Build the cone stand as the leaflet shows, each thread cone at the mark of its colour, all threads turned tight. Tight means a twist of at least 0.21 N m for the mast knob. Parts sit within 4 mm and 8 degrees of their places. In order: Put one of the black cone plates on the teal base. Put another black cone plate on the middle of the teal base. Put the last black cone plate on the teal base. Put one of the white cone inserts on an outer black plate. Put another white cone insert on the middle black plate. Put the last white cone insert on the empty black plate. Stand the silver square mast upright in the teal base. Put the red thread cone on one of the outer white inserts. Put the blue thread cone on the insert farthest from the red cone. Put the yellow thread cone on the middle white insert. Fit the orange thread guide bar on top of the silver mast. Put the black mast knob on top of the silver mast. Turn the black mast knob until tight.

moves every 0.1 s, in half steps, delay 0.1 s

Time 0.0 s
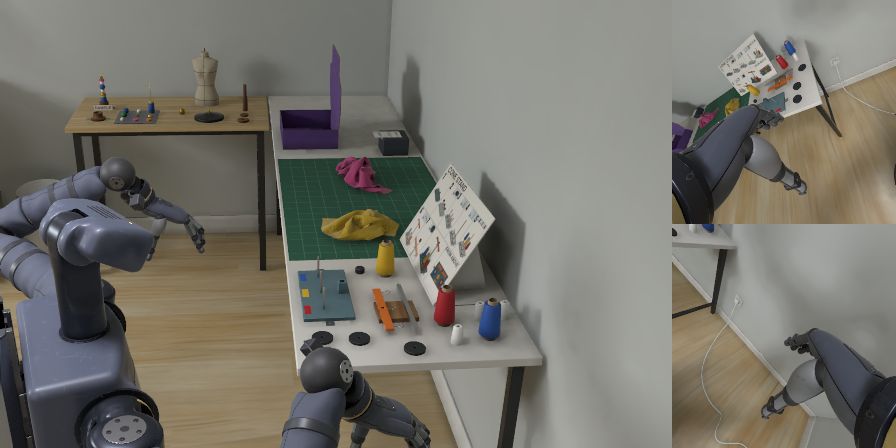C526 R522717482500600500592500540096t515488623i521606624m504606625r487607622l472604602e478703403 L414708637500600500408500460096t515512623i521394624m504394625r487393622l472396602e319694623

hold
R500498500 L500498500
R500492500e500492500 L500492500e500492500
R500482500e500482500 L500482500e500482500
R500474500e498474500 L500474500e500474500
R500468500e500468500 L500468500e500468500
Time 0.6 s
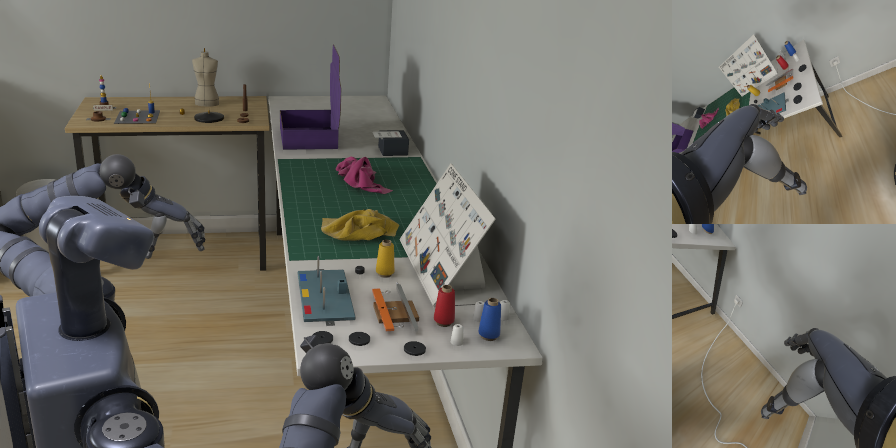C526 R522714482500600500592500540096t515488623i521606624m504606625r487607622l472604602e478700403 L414706637500600500408500460096t515512623i521394624m504394625r487393622l472396602e319691623

R500462500e500464500 L500462500e501464502
R500454500e502458500 L500454500e501458502
R500448500e503456503 L500448500e503454503
R500452500e501458502 L500454500e501458502
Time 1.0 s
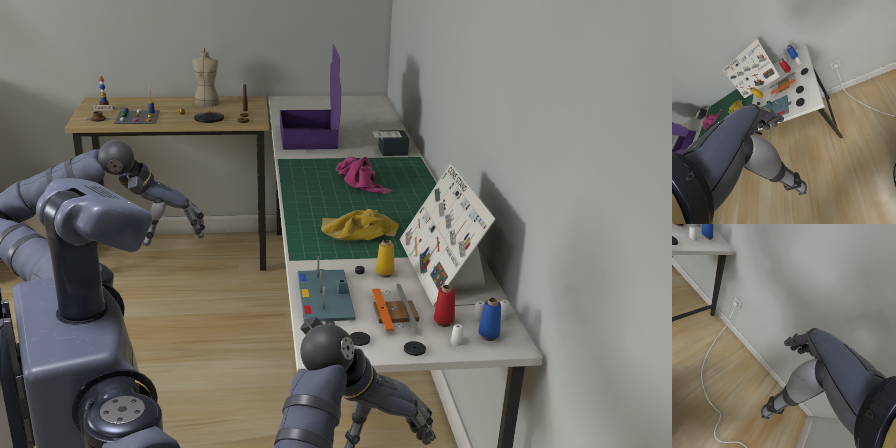C526 R522706482500600500592500539096t515488623i521606624m504606625r487607622l472604602e479693403 L414698637500600500408500460096t515512623i521394624m504394625r487393622l472396602e320684623

R500460500e500460500 L500460500e500460500
R500462500e498460500 L500462500e497458497
R500458500e500458500 L498458500e500458500
R498456500e500458500 L498456500e500458500
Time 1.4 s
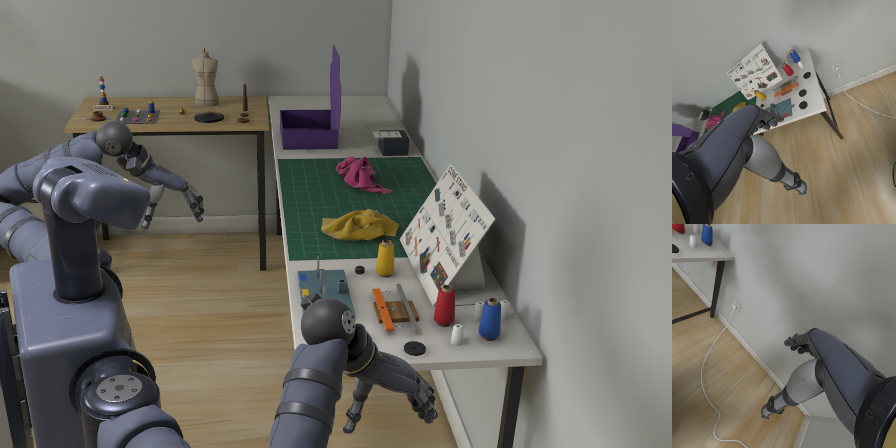C526 R522696482500600500592500539096t515488623i521606624m504606625r487607622l472604602e479684403 L414688637500600500408500460096t515512623i521394624m504394625r487393622l472396602e320675623

R500456500e500458500 L500456500e500458500
R500460500e500460500 L500460500e500460500
R500462500e498460500 L500462500e500460500
R500460500e498458500 L500460500e500458500
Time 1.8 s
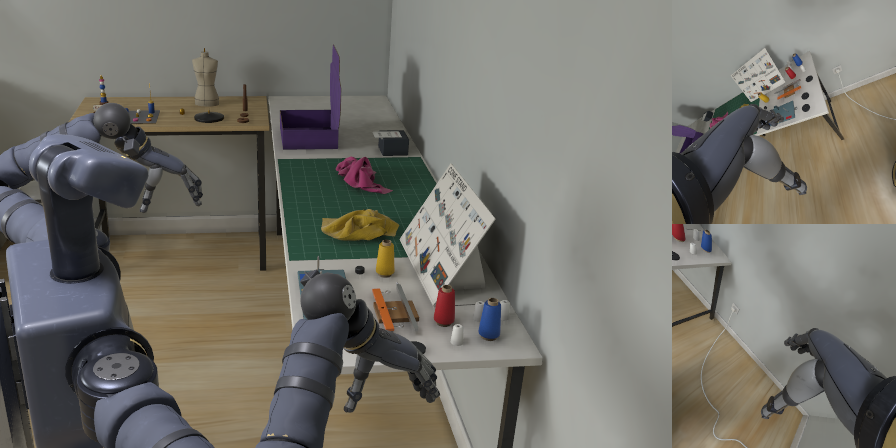C526 R522686482500600500592500539096t515488623i521606624m504606625r487607622l472604602e479675403 L414678637500600500408500460096t515512623i521394624m504394625r487393622l472396602e320666624

R500456500e500456500 L500456500e500456500
R500456500e500456500 L500456500e500456500
R500456500e500456500 L500456500e500456500
R500456500e500456500 L500456500e500456500
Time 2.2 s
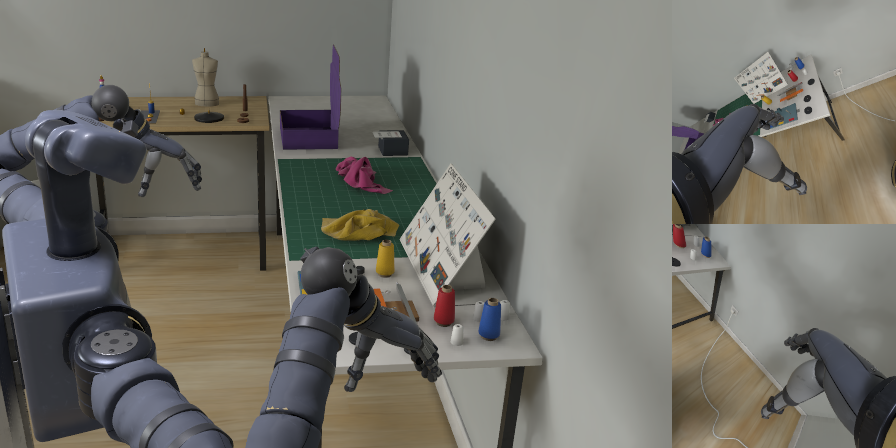C526 R522677482500600500592500540096t515488623i521606624m504606625r487607622l472604602e479665403 L414669637500600500408500460096t515512623i521394624m504394625r487393622l472396602e320656624

R500456500e500456500 L500456500e500456500
R500458500e500456500 L500456500e500456500
R500458500e498456500 L500458500e499456498
R500462500e500462500 L500462500e500462500
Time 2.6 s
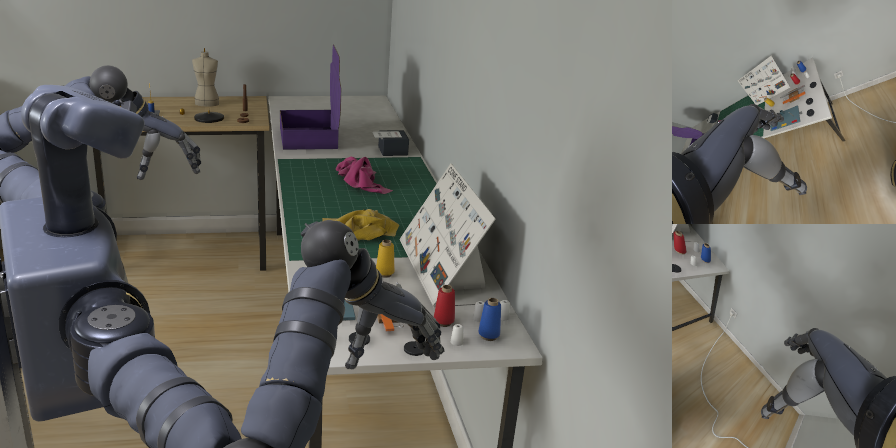C526 R522667482500600500592500540096t515488623i521606624m504606625r487607622l472604602e479655403 L414659637500600500408500460096t515512623i521394624m504394625r487393622l472396602e320646624

R500460500e502464500 L500460500e501462502
R500458500e500458500 L500458500e500458500
R500458500e498456500 L500458500e500458500
R498460500e498460500 L500462500e499458498
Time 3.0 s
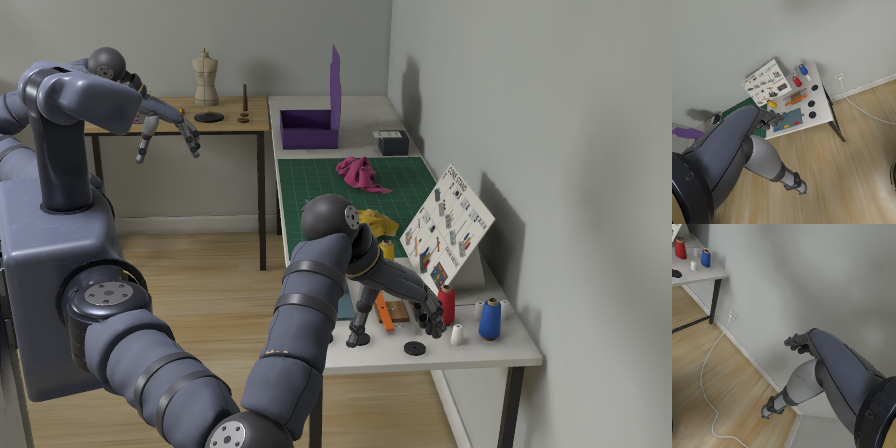C526 R522658482500600500592500540096t515488623i521606624m504606625r487607622l472604602e479646403 L414650637500600500408500460096t515512623i521394624m504394625r487393622l472396602e320637624

R498464500e500464500 L500464500e499462498
R500468500e500466500 L498466500e500466500
R500466500e498462500 L500464498e498464500
R500466500e498462500 L500466500e498464500
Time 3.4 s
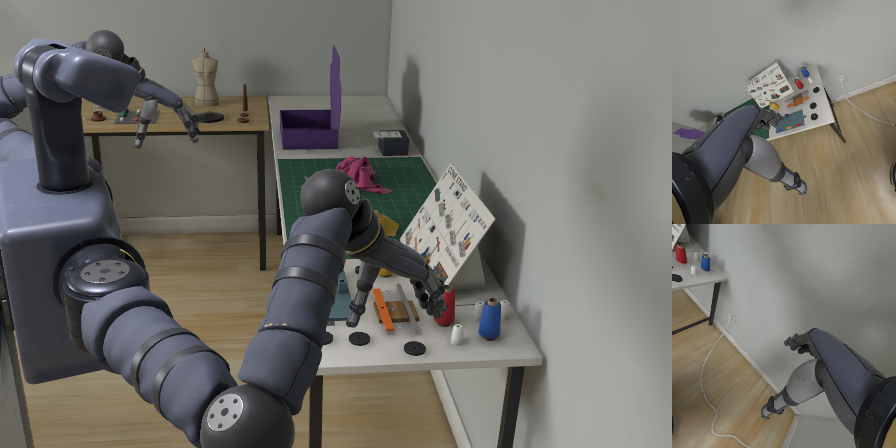C526 R521650482500600500592500539096t515488623i521606624m504606625r487607622l472604602e479638403 L414642637500600500408500460096t515512623i521394624m504394625r487393622l472396602e320629623

R500470500e497464497 L500472500e497464497
R500480500e497472497 L500480500e497474497
R500490498e498486500 L500490500e497486497
hold
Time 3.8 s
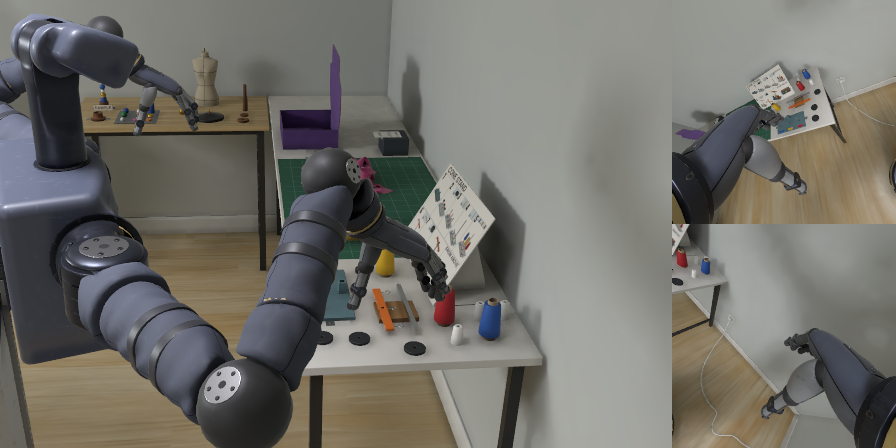C526 R522644482500600500592500540096t515488623i521606624m504606625r487607622l472604602e478630403 L414636637500600500408500460096t515512623i521394624m504394625r487393622l472396602e319621623

R500498500
L500498500
hold
hold
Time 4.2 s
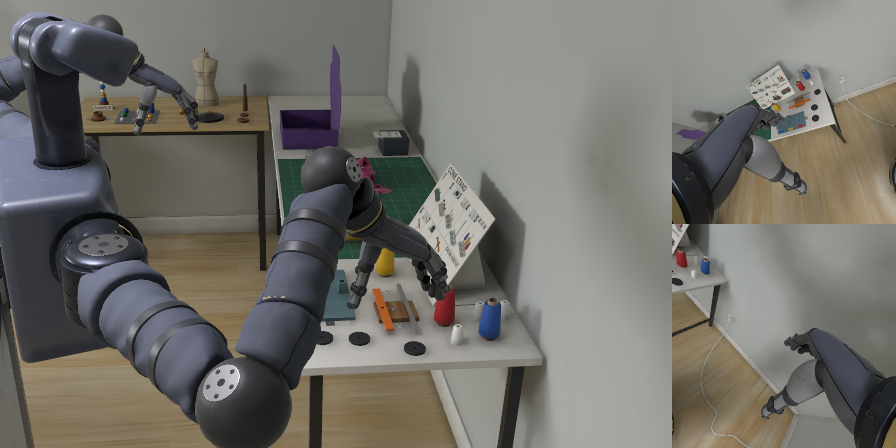C526 R522643482500600500592500540096t515488623i521606624m504606625r487607622l472604602e478630402 L414635637500600500408500460096t515512623i521394624m504394625r487393622l472396602e319621623

B498500502
B492500512
B483500528
R494496500 B473499545
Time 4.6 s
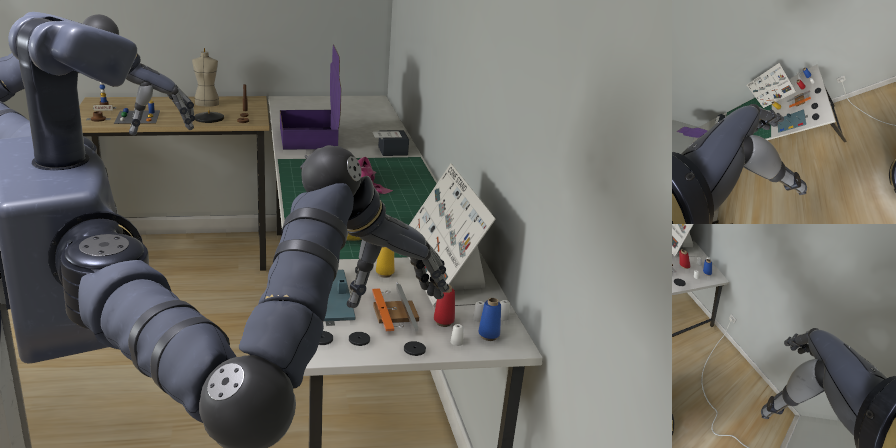C526 R521644485499600500591501542096t515488623i521606624m504606625r487607622l472604602e478630403 L410635637500600500409500458096t515512623i521394624m504394625r487393622l472396602e317621621

L486498498 B465498557
R488494499 L484498498 B459498564
R492496498 B456497566
B457497567
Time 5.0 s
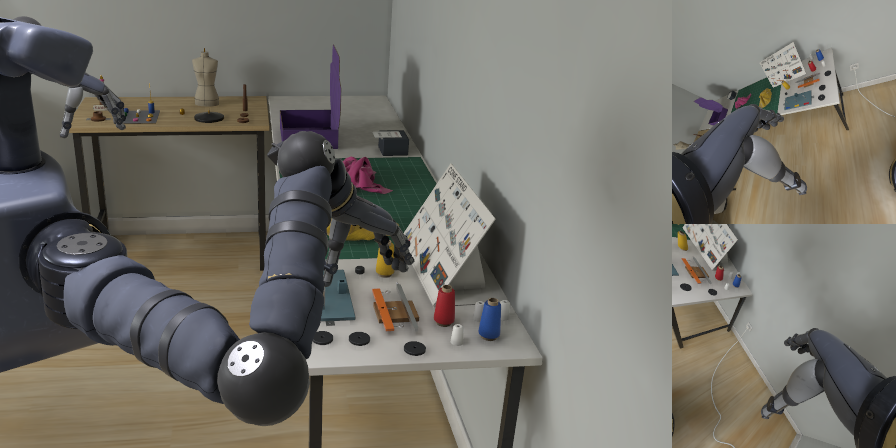C526 R508643501500600500582500557096t515488623i521606624m504606625r487607622l472604602e482630413 L372635631500600500418500443096t515512623i521394624m504394625r487393622l472396602e287621601

B460498562
L507498498 B465498552
B473499542
L505500503 B483499528
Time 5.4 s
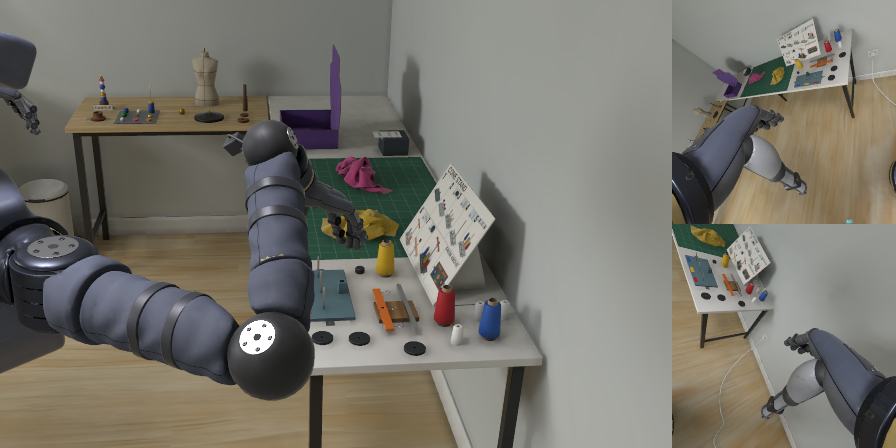C526 R493643515500600500570500571096t515488623i521606624m504606625r487607622l472604602e484630424 L335635617500600500430500429096t515512623i521394624m504394625r487393622l472396602e256621571

R505502503 B493499512
R508504502 L511502507 B502500505
R510504502 B511500509
B520500519
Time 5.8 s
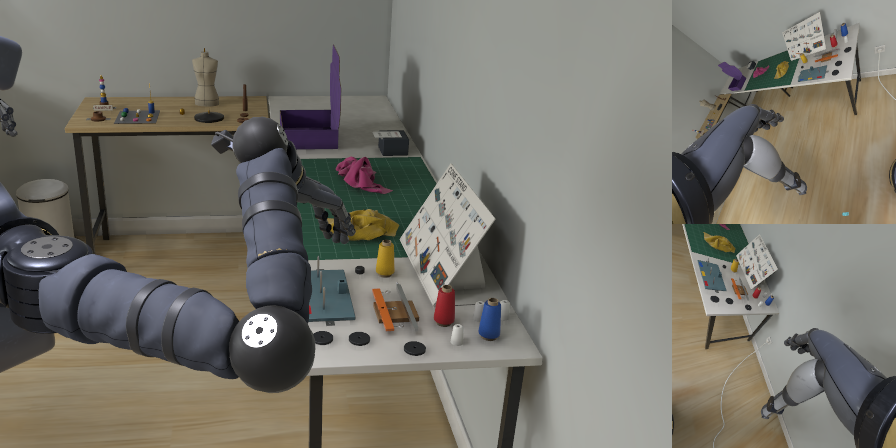C526 R491643518500600500567500574096t515488623i521606624m504606625r487607622l472604602e484630427 L329635615500600500433501426096t515512623i521394624m504394625r487393622l472396602e249621562

B527500528
R500500508 B534501536
L499502506 B541501543
B548502548
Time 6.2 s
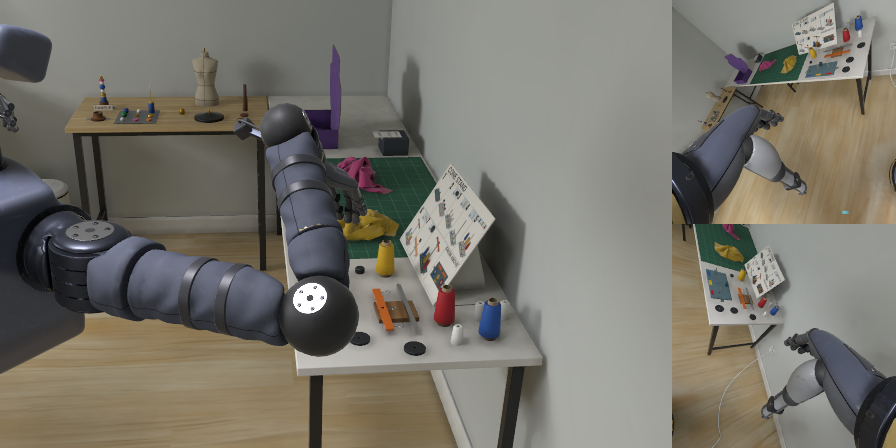C526 R497643540500600500560500580096t515488623i521606624m504606625r487607622l472604602e496630446 L327635621500600500440500420096t515512623i521394624m504394625r487393622l472396602e251621563

R502502507 B554502553
L501500504 B558503558
B562504562
B565504565
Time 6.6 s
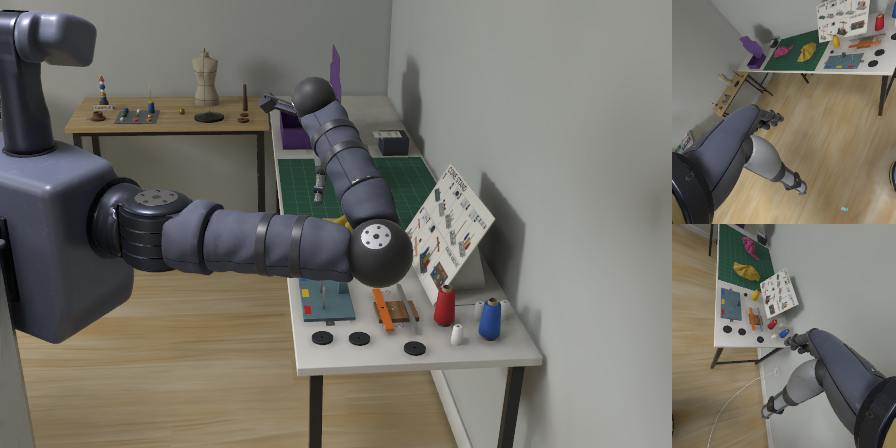C526 R502643582500600500546500589096t515488623i521606624m504606625r487607622l472604602e516630487 L321635634500600500454500411096t515512623i521394624m504394625r487393622l472396602e256621563

B568504566
B569505567
B569505568
B568505565
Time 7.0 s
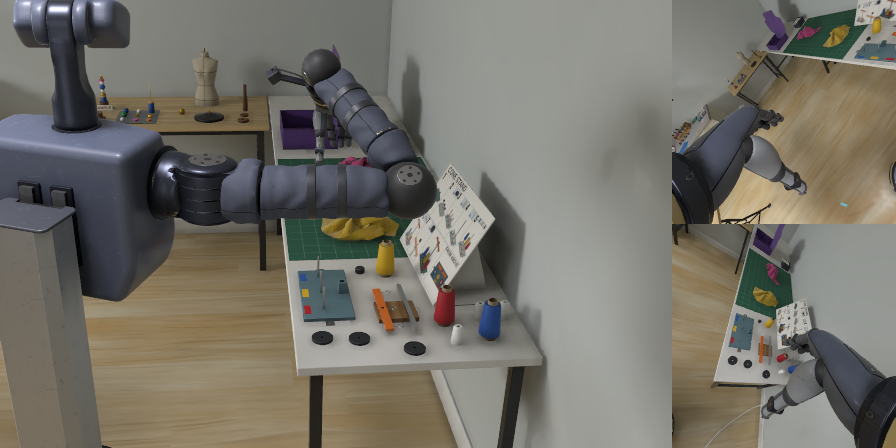C526 R498643635500600500527500596096t515488623i521606624m504606625r487607622l472604602e532630544 L310635647500600500474500404096t515512623i521394624m504394625r487393622l472396602e261621564

B567504563
B564504561
B560504559
B556503554
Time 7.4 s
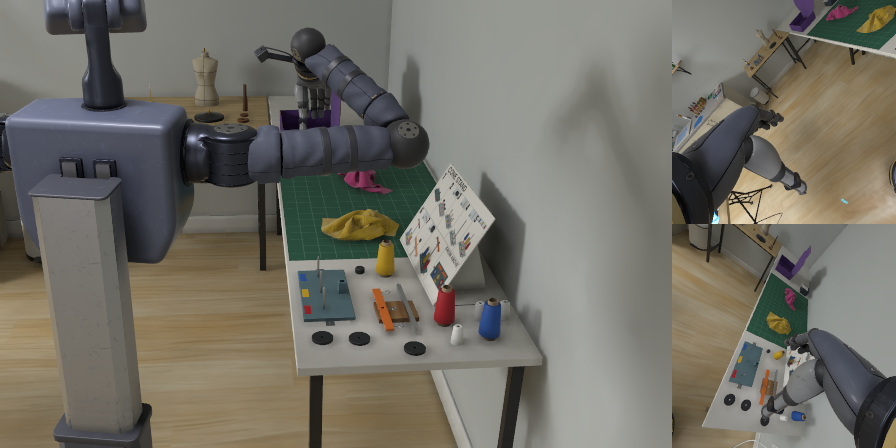C526 R484643683500600500507500600096t515488623i521606624m504606625r487607622l472604602e535630601 L297635658500600500493500400096t515512623i521394624m504394625r487393622l472396602e266621567

B551503547
B545502543
B538502537
L501498496 B531502529
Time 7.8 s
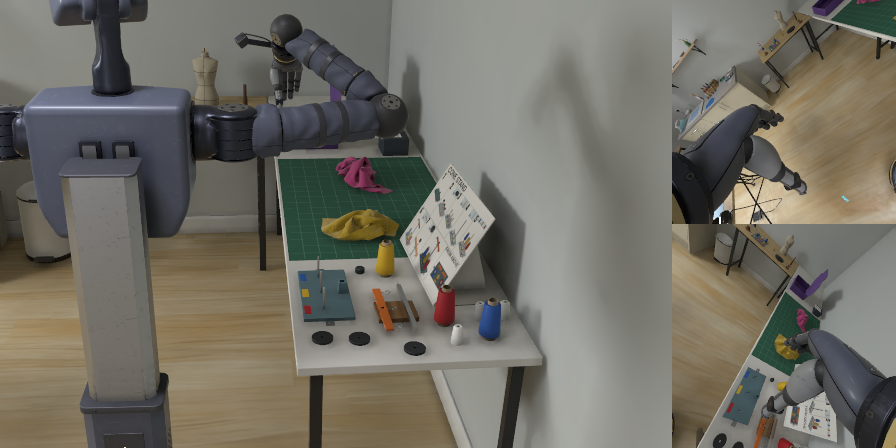C526 R467643717500600499492501600096t515488623i521606624m504606625r487607622l472604602e530630646 L286635665500600500508500400096t515512623i521394624m504394625r487393622l472396602e269621569

R502498492 B523501522
B515501512
R504498493 L503498495 B507501506
hold
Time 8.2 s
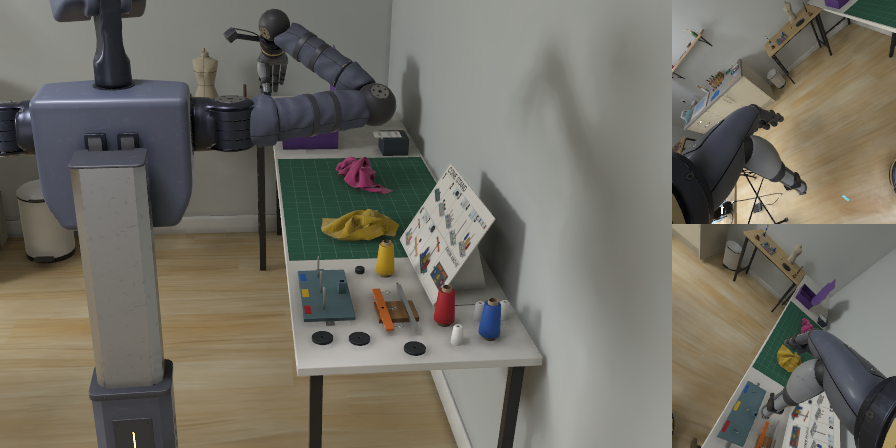C526 R459643730500600499487501599096t515488623i521606624m504606625r487607622l472604602e525630666 L282635668500600500514500401096t515512623i521394624m504394625r487393622l472396602e270621572

hold
hold
hold
L497502503
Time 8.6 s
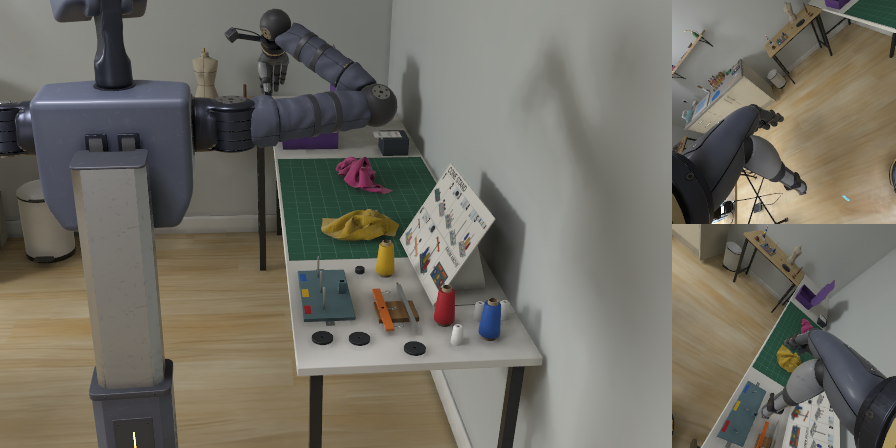C526 R460643729500600500487500599096t515488623i521606624m504606625r487607622l472604602e525630666 L282635667500600500514500401096t515512623i521394624m504394625r487393622l472396602e270621572

R500500502
hold
hold
hold
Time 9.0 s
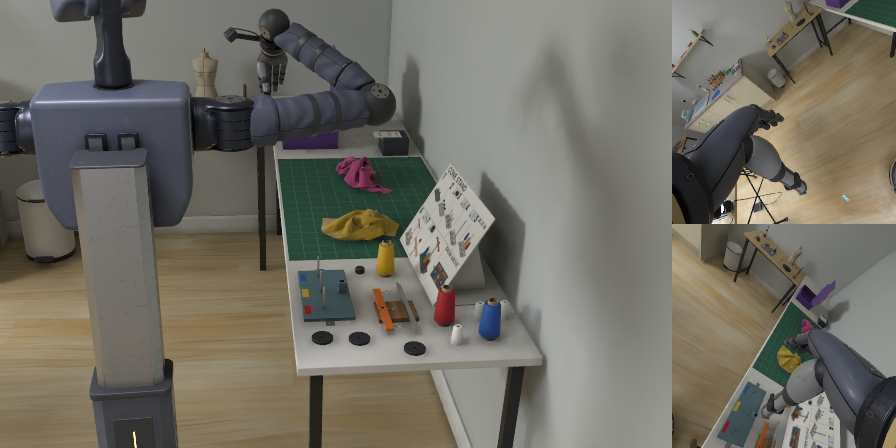C526 R459643730500600500486500599096t515488623i521606624m504606625r487607622l472604602e525630666 L282635667500600500514500401096t515512623i521394624m504394625r487393622l472396602e270621572

B500500500
B503500497
B509500491
B517500482
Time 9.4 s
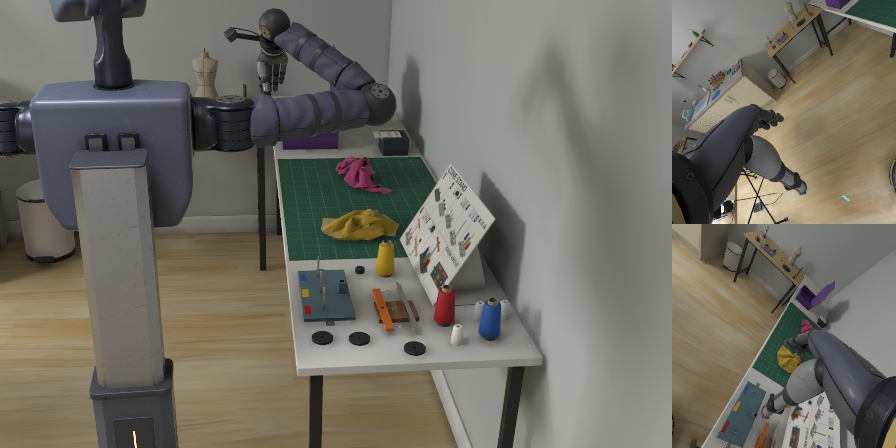C526 R460643730500600500486500599096t515488623i521606624m504606625r487607622l472604602e525630667 L282635667500600500514500401096t515512623i521394624m504394625r487393622l472396602e270621572

B524499471
R502504509 L501502511 B532499461
L503502511 B539498454
B546497448
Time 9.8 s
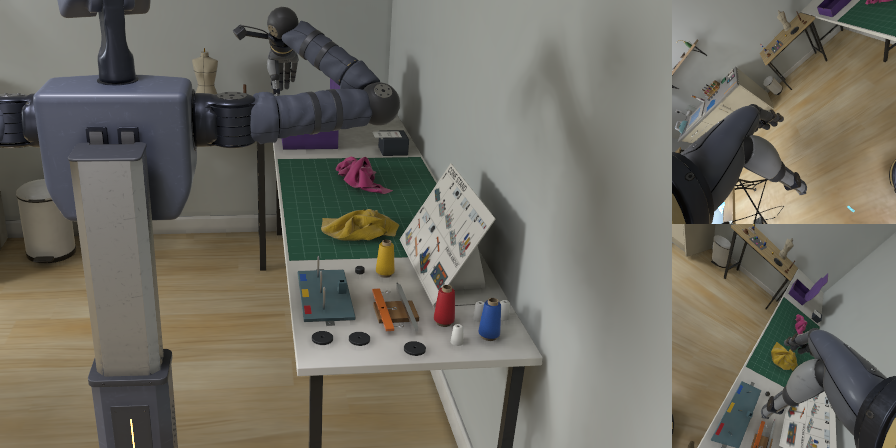C526 R469643737500600500496500600096t515488623i521606624m504606625r487607622l472604602e528630669 L286635692500600500504500400096t515512623i521394624m504394625r487393622l472396602e266621599

B551496442
R503502503 B557496439
B561495437
B564495434
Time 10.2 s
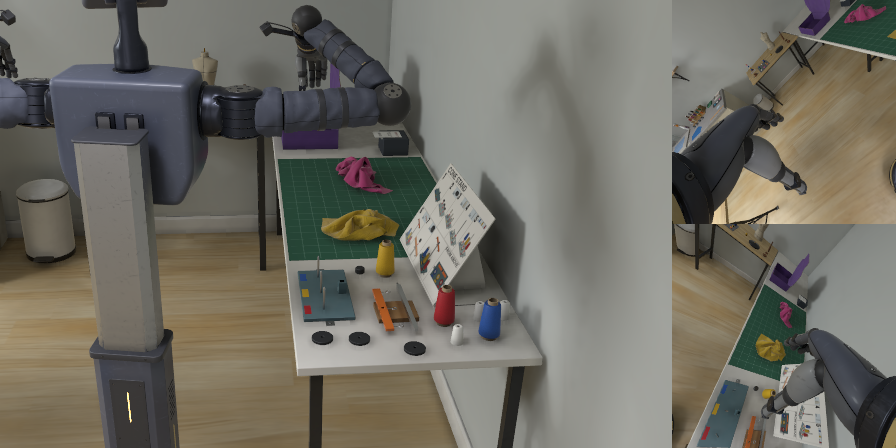C526 R490643746500600500514500599096t515488623i521606624m504606625r487607622l472604602e535630668 L301635736500600500486500401096t515512623i521394624m504394625r487393622l472396602e264621648

B567494432
L504498501 B569494431
B570494431
B570494433
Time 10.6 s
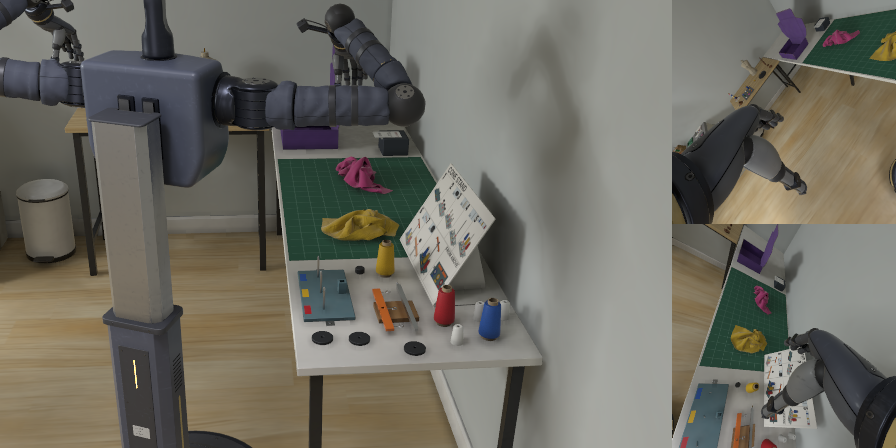C526 R513643752500600500533500594096t515488623i521606624m504606625r487607622l472604602e541630666 L326635778500600500467500405096t515512623i521394624m504394625r487393622l472396602e271621692

B569495434
B566495437
B563495438
B560495442
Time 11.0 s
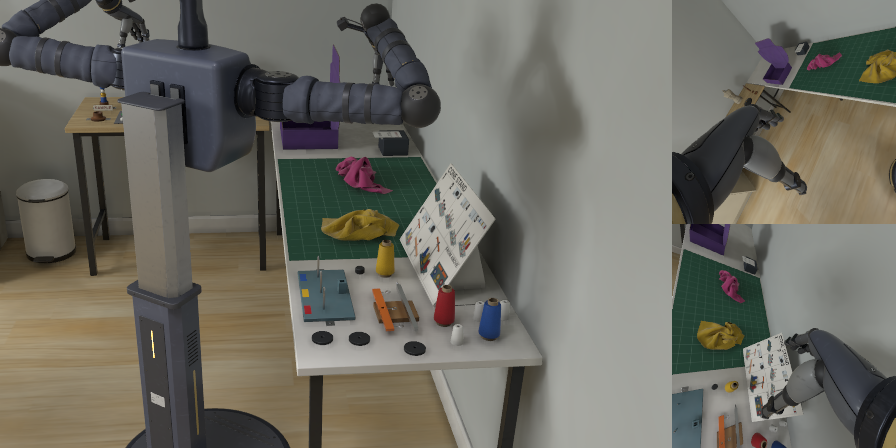C526 R540643755500600500552500585096t515488623i521606624m504606625r487607622l472604602e549630665 L362635820500600500448500414096t515512623i521394624m504394625r487393622l472396602e290621746

B555496448
B550497453
B544497458
B538497464
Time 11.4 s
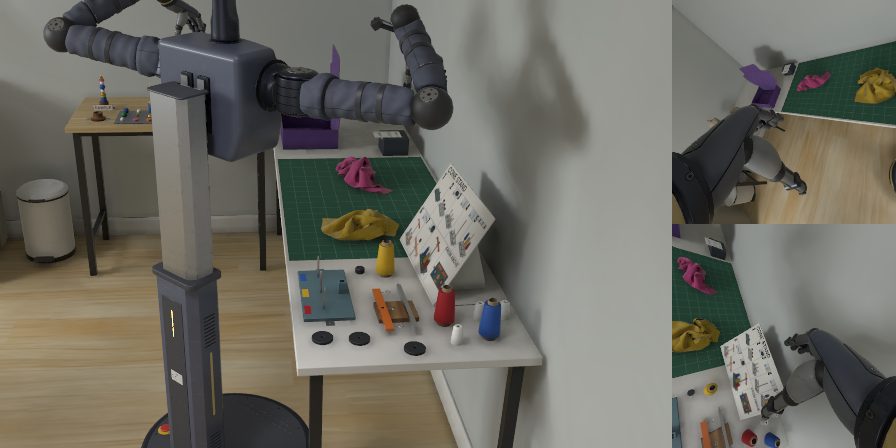C526 R561643753500600500566500576096t515488623i521606624m504606625r487607622l472604602e555630662 L397635846500600500435500424096t515512623i521394624m504394625r487393622l472396602e315621788

B531498472
L495498495 B523498482
R495498497 B515499490
R492496498 L491498496 B507499496
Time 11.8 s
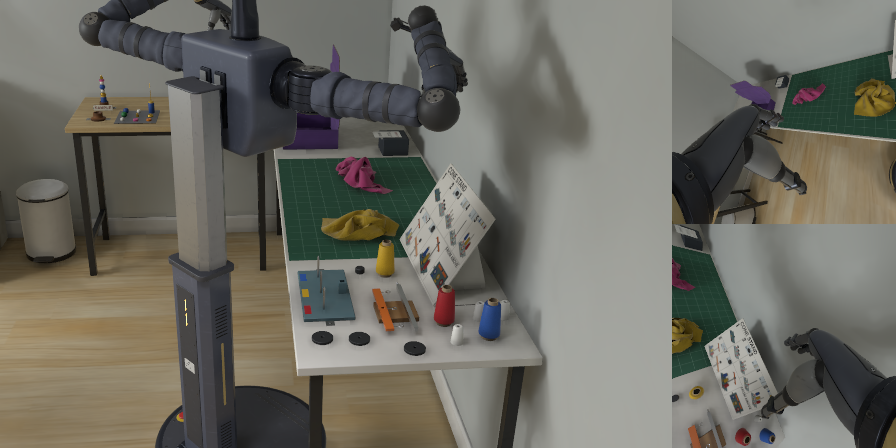C526 R572644750500600500572500569096t515488623i521606624m504606625r487607622l472604602e558630659 L418635857500600500428500431096t515512623i521394624m504394625r487393622l472396602e332620810

B501499498
B499499493
B500499485
L502500499 B500499478
